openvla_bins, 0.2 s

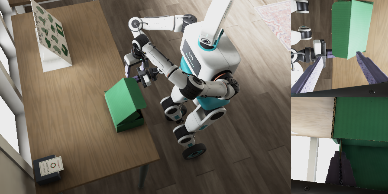R -140 -70 1681, -92 38 5, 30 79 -54, 2. L -54 -135 1470, -13 42 90, -86 40 -32, 84. Base. Camera 1514, 6 -53 -85

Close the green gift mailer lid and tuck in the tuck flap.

128 128 128 128 128 128 0 121 160 155 121 151 133 167 128 128 128
